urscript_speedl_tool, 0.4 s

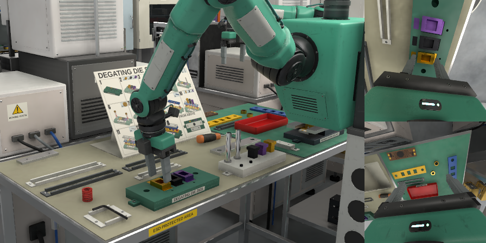R 222 278 2001, 1 100 -1, 72 0 69, 110. L -55 463 1148, 12 99 12, 68 0 -73, 50. Base. Camera 522, 0 27 96, 100 -1 0

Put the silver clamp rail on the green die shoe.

speedl(in_tool([0.000, 0.001, 0.000, 0.00, 0.00, 0.00]), a=5) # right
rq_move(0) # right
speedl(in_tool([-0.061, -0.107, -0.081, -0.03, -0.11, 0.92]), a=5) # left
rq_move(140) # left
set_base([0.000, 0.000, 0.000])
